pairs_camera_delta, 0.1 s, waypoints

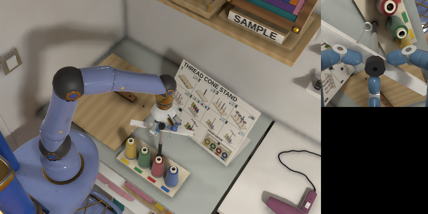R 6 78 1402, -4 60 80, -99 -10 3, 37, tips 0 -27 132, 23 13 133, -23 13 133. Base. Camera 1439, 4 -59 -80

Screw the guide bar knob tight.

position x=+0 y=-1 z=+1 rotation rx=+0.0 ry=+0.1 rz=+0.2 grip=-4 thumb thumb_x=+0 thumb_y=+4 thumb_z=+0 index index_x=-2 index_y=-2 index_z=+0 middle middle_x=+2 middle_y=-1 middle_z=+0 | base forward=+0 left=+0 turn_left=+0.0
